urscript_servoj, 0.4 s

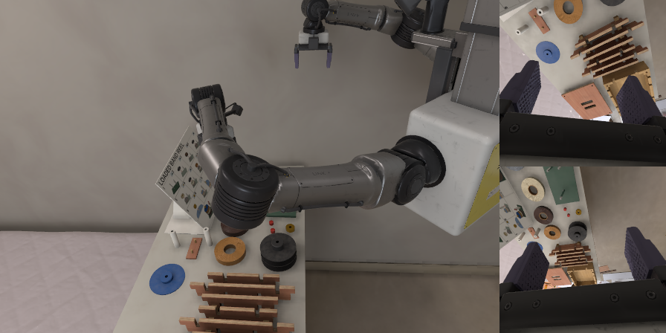R joints 114 7 -85 66 -68 103 -75, 546 28 574, -1 6 -100, -66 -75 -4, 94. L joints -6 109 16 108 112 -90 124, 403 484 476, 5 -3 -100, -98 -20 -4, 94. Torso joints 454. Base. Camera -314 776 987, 72 -38 -59, -53 -84 -12
servoj([1.9923, 0.1160, -1.4911, 1.1577, -1.1925, 1.7919, -1.3091]) # right
rq_move(0) # right
servoj([-0.1006, 1.9003, 0.2836, 1.8820, 1.9496, -1.5724, 2.1617]) # left
rq_move(0) # left
set_torso([0.454])
set_base([0.000, 0.000, 0.0000])

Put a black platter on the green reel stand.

servoj([1.9926, 0.1126, -1.4905, 1.1528, -1.1933, 1.7903, -1.3106]) # right
servoj([-0.1023, 1.9032, 0.2847, 1.8762, 1.9497, -1.5739, 2.1569]) # left
set_base([0.030, -0.023, 0.0452])
